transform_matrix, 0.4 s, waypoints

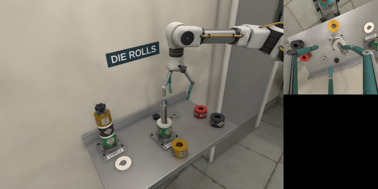R 577 -146 1043, 4 0 -100, 78 62 3, 100, tips 0 -56 200, 49 28 200, -48 28 199. Base. Camera 67 322 1444, 76 -43 -48, -54 -84 -10
matrix: -0.623 0.782 0.037 0.577 0.782 0.623 0.001 -0.146 -0.022 0.030 -0.999 1.043; gripper: 0.100; thumb: 0.000 -0.056 0.200; index: 0.049 0.028 0.200; middle: -0.048 0.028 0.199
base: 0.000 0.000 0.000

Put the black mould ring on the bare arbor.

matrix: -0.247 0.928 0.279 0.529 0.938 0.301 -0.172 -0.286 -0.244 0.219 -0.945 0.976; thumb: 0.000 -0.056 0.199; index: 0.049 0.028 0.199; middle: -0.049 0.029 0.199
